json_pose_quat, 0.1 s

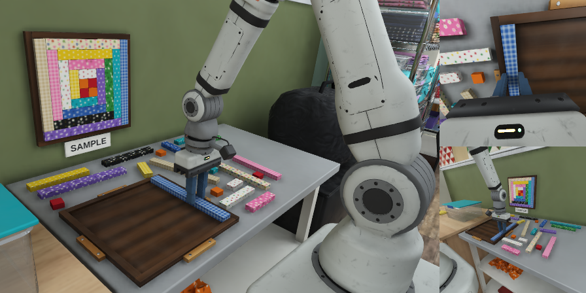R 441 32 30, 0 0 -100, -7 100 0, 24. Base. Camera -43 513 434, 61 -70 -37, -72 -69 9
{"arm": {"position": [0.441, 0.032, 0.030], "rotation": [0.002, 0.034, -0.999, 0.000], "gripper": 0.024}, "base": [0.000, 0.000, 0.000]}

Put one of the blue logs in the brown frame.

{"arm": {"position": [0.441, 0.029, 0.029], "rotation": [0.001, 0.034, -0.999, 0.000], "gripper": 0.020}}
